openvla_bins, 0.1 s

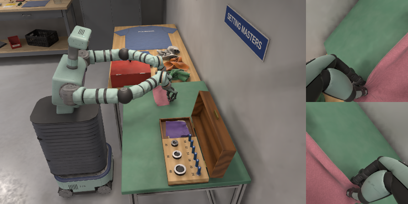R 118 -16 1639, -16 81 57, 98 4 22, 0, tips 12 31 104, 20 40 105, 4 40 105. L 99 -124 1785, -15 80 58, -99 -8 -15, 0, tips 12 -30 105, 18 -40 105, 3 -40 105. Base. Camera 1847, -2 -80 -60

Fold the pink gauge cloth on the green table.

129 128 128 128 128 128 2 128 128 128 128 128 128 128 128 128 128 128 128 128 128 128 0 128 128 128 128 128 128 128 128 128 128 128 128
